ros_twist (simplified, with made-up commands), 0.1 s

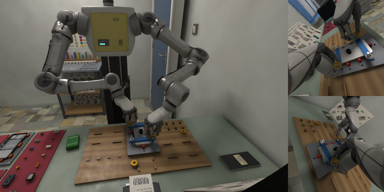R 465 84 80, -2 1 -100, 81 58 -1, 21, tips 16 32 134, 26 68 136, 7 70 135, -11 44 64. L 576 189 79, 1 2 -100, -23 97 2, 20, tips 16 -32 134, 26 -69 135, 6 -68 135, -11 -44 64. Base. Camera 1088 63 544, -88 14 -45, 15 99 1

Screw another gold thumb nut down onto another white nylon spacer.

right_twist: {linear: {x: 0.000, y: -0.005, z: -0.002}, angular: {x: -0.01, y: -0.01, z: -1.06}}
right_gripper: {position: 0.006}
right_thumb: {thumb_x: -0.005, thumb_y: -0.073, thumb_z: 0.020}
right_index: {index_x: 0.009, index_y: 0.034, index_z: 0.011}
right_middle: {middle_x: 0.001, middle_y: 0.031, middle_z: 0.008}
right_ring: {ring_x: 0.000, ring_y: -0.010, ring_z: 0.012}
left_twist: {linear: {x: 0.001, y: 0.001, z: 0.006}, angular: {x: -0.05, y: 0.00, z: -1.05}}
left_gripper: {position: 0.006}
left_thumb: {thumb_x: -0.004, thumb_y: 0.077, thumb_z: 0.019}
left_index: {index_x: 0.006, index_y: -0.029, index_z: 0.010}
left_middle: {middle_x: 0.000, middle_y: -0.031, middle_z: 0.010}
left_ring: {ring_x: 0.000, ring_y: 0.000, ring_z: 0.000}
cmd_vel: {linear: {x: 0.000, y: 0.000}, angular: {z: 0.00}}
